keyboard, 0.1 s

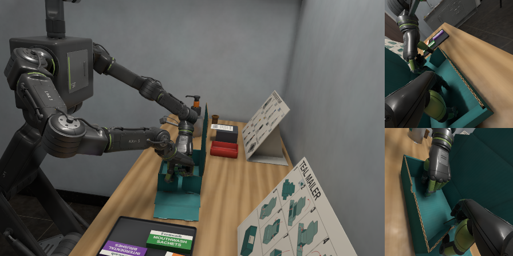R -2 549 1008, 4 100 4, 77 -6 64, 29, tips 16 16 107, 16 77 108, 6 44 74, -10 40 66, -21 39 59. L -11 577 1157, 0 100 0, 10 0 100, 28, tips 15 -17 124, 15 -77 125, 6 -43 74, -10 -41 66, -22 -40 59. Base. Camera 1394, 3 32 95, 100 -8 0

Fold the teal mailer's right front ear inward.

R> a1 f1 w10 e3 x1 L> x15
